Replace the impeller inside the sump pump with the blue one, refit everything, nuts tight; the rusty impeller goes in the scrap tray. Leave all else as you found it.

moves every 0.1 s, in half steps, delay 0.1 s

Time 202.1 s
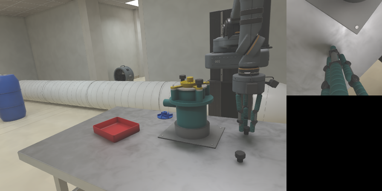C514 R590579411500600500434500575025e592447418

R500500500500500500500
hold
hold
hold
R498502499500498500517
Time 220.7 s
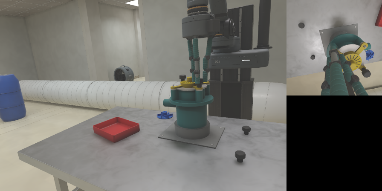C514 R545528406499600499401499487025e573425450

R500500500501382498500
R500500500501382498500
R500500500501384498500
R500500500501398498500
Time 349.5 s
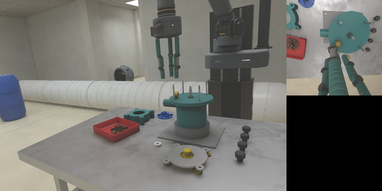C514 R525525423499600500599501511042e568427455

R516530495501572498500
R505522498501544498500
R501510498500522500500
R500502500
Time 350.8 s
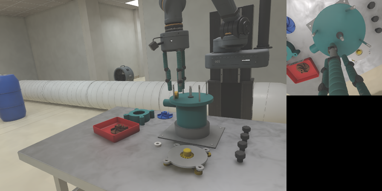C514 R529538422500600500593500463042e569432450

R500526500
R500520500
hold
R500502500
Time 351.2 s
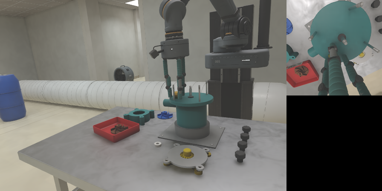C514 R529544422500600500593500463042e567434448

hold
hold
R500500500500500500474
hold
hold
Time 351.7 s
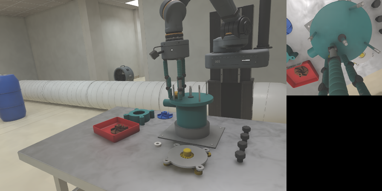C514 R529544422500600500593500463039e567434448

hold
hold
hold
hold
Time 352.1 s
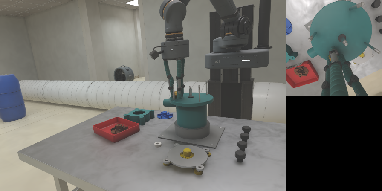C514 R529544422500600500593500463023e567434448

hold
R500500500500498500490
hold
hold
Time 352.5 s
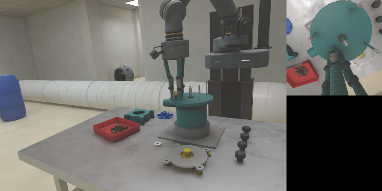C514 R529544422500600500593500463022e567434448

hold
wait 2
R500490500
R501478503
R501460503
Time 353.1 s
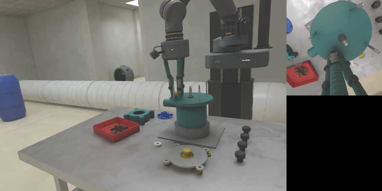C514 R529544422500600500593500463022e567434448

R502448501
R500442500
R498442499501498498500
R490442497501484498500
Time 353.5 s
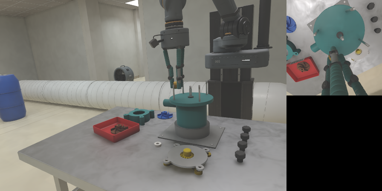C514 R529533422500600500593500463022e571430451

R479446492500466500500
R461460485500452500500
R444480477498446499500
R431506472491440500500
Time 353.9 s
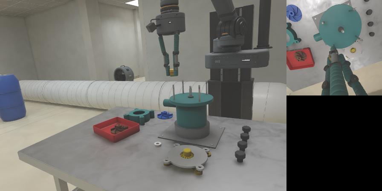C514 R524522421500600500599500486022e569428453

R425528472483434503500
R428544473475432505500
R434556476471430510500
R439566479468428515500
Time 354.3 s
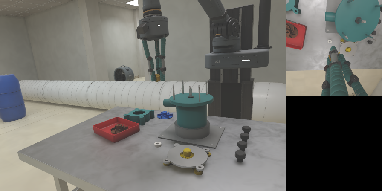C514 R509526415501600491594502533022e555434452

R447574480466430519500
R454580484464432522500
R459584488463436524500
R466586492464442527500e444562523
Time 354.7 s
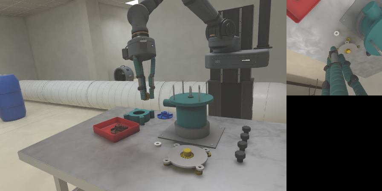C514 R498542410501595468562525574022e542442456

R472586493465448530500
R480588495467454530500
R484588496469460531500
R489580499470470525500
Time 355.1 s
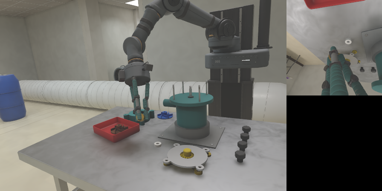C514 R492561408501583445521554582022e530457461

R495566502471482517500
R499550502475494510500
R499536502479500505500
R502524501488502501500
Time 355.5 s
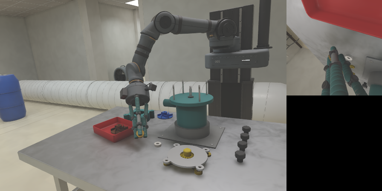C514 R490576407501570428500572570022e524476467

R502516501
R500508500
hold
hold
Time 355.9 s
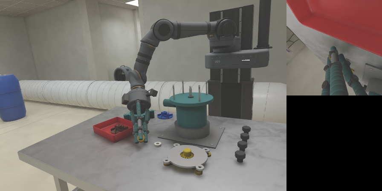C514 R490579407500566425500575566022e523482469

hold
R502504501
R502506501
R500508500
R499510502
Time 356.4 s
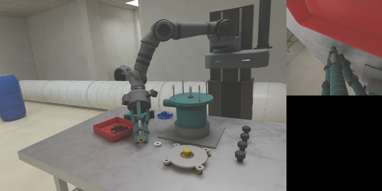C514 R491580407500566425500575566022e523482469

R499510502
R500500500
hold
hold
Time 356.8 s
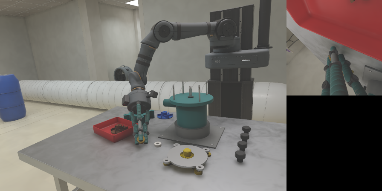C514 R490581408500566425500575566022e522483469

hold
hold
hold
R500496500500498500520
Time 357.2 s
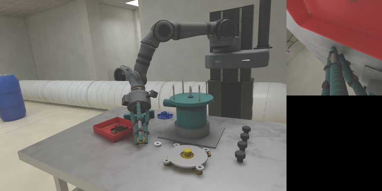C514 R490581407500566425500575566022e523483469

R500494500
R499494502500500500500
R500494500
R500488500
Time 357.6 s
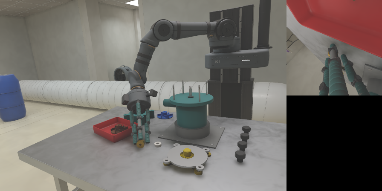C514 R490580408501566425500575566041e522482469

R500482500502500501500
R501472503512500499500
R502464505523500498500
R503462508538498499500
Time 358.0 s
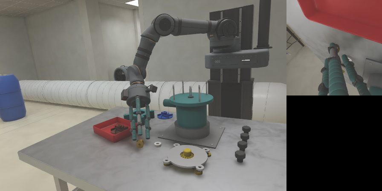C514 R490575408500570429500571570042e524477468

R502462514552498499500
R500466518559500498500
R498470517561500499500
R496476518558498500500
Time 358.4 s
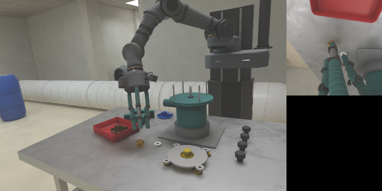C514 R491567411501592460500540592042e529460459

R496480522555498501500
R496486521546500503500
R497492514532502503500
R498498508518502500500
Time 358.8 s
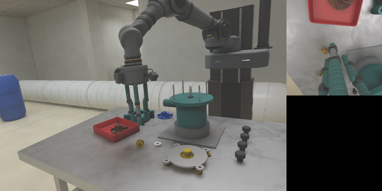C514 R490563415500600495499505600042e533460448

hold
hold
hold
hold
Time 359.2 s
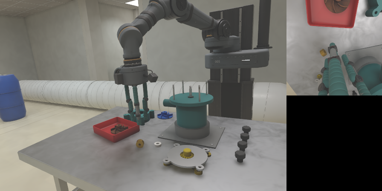C514 R490562415500600500500500600042e533462445

hold
R499504488500504500508
R499512475500512500500
R497524465500516500500
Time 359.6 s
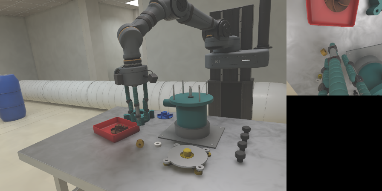C514 R490563414500600500502500600044e533463445

R498536463500516500500
R496544471499514502500
R495546482499510502500
R498542490
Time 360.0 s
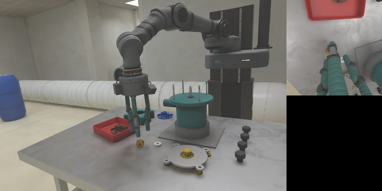C514 R490571407500600500514500599050e532473441

R499536497
R500524500
R499514502
R500506504
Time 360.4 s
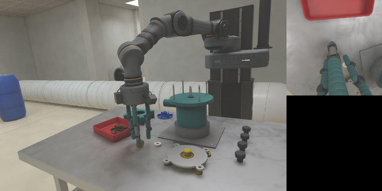C514 R490578406500600500515500599050e532480440

R502500510
R503494513
R504492515
R503494517
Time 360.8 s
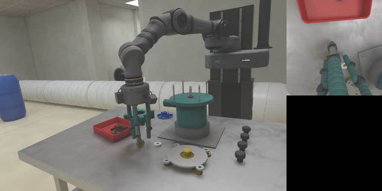C514 R490578408500600500515500599050e532478440

R503496517
R503496517
R503496517
hold
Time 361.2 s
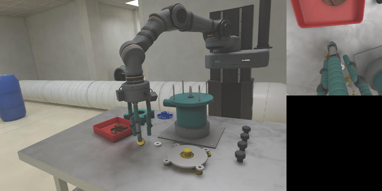C514 R491577412500600500515500599050e532473442

R501500503
hold
hold
R499486502500500500492
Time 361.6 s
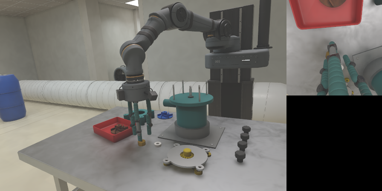C514 R491577413500600500515500599050e532472442

R501470503
R505444512
R513422524
R521412544
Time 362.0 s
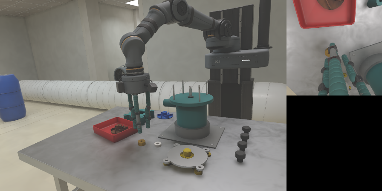C514 R491568415500600500514500599042e533467444

R530416562
R540428580
R547444595
R551464604
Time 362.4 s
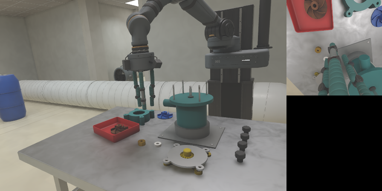C514 R498551430499600499515501599042e540446452

R553480609
R555498610
R555514610
R552534606
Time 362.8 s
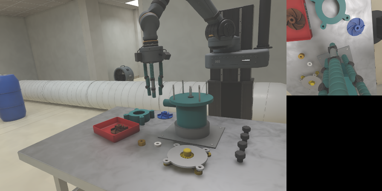C514 R509548453499600499514501599042e548433465

R546550596
R539568580
R531578563
R521572539
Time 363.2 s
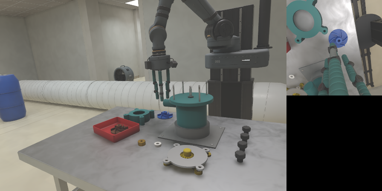C514 R519560473500600499514501599042e546432476

R511558519
R504538506
R499522502
R500512500
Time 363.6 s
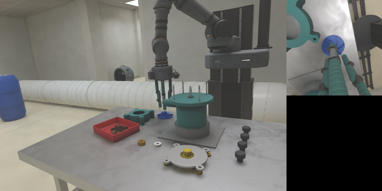C514 R521572477500600500515500599042e537441478

hold
hold
hold
R498512504
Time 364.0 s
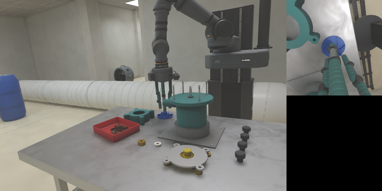C514 R521573477500600500515500599042e536442478

R496524504
R496526503
R499522502
R500512500
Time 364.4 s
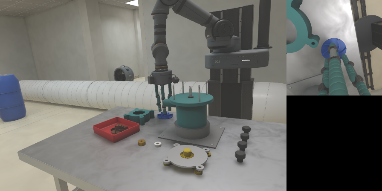C514 R520577477500600500515500599042e533445478

hold
hold
R500500500
R500500500500500500472
hold
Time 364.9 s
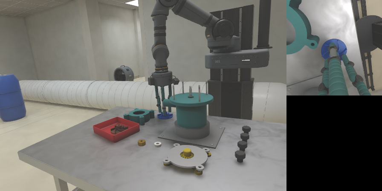C514 R520578477500600500515500599042e532447478

hold
hold
hold
hold
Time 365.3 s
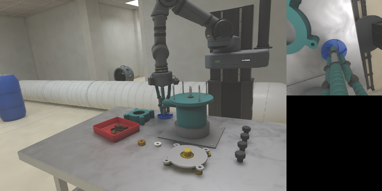C514 R520578477500600500515500599022e532447478

hold
hold
R500498500500500500490
R500488500
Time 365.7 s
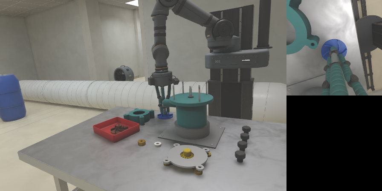C514 R520578477500600500515500599022e532447478

R500474500
R501448498
R503424495
R505404489
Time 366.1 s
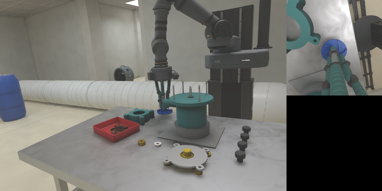C514 R520570477500600500515500599021e536441478

R507394481
R512392472
R513396464
R517400453
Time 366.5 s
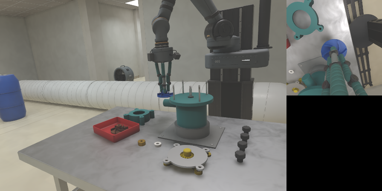C514 R522547472499600500515500599021e554426477

R520406441
R526414430
R529422423
R532434413
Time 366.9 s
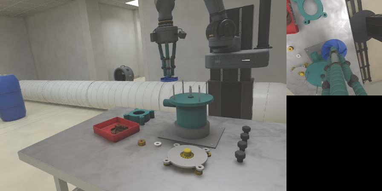C514 R527527459499600500515500599021e572419474

R536448406
R537466398
R538484396
R536510404
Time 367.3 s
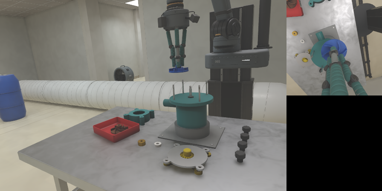C514 R535516438500600500515500599021e580418468

R530532421
R520542447
R510540471
R504532491
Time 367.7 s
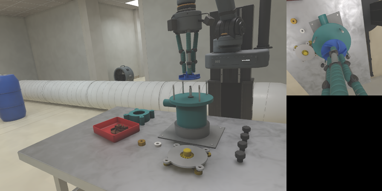C514 R541523423500600501515499599021e580421458

R501520498
R500510500
hold
hold
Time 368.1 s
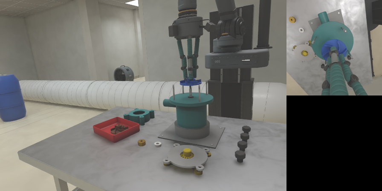C514 R541527423500600500515500599021e579422456

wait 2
R498504499
R497508501
R499510502
R500510500
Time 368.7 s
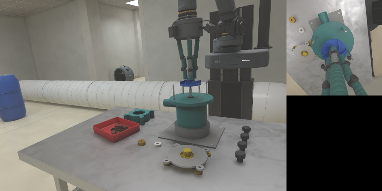C514 R541528423500600500515500599021e579423456

R501510498
R500510500
R500510500
R500510500
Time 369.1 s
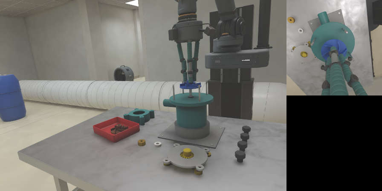C514 R541530423500600500515500599021e578423455

R502512501
R502512501
R500510500
R500510500
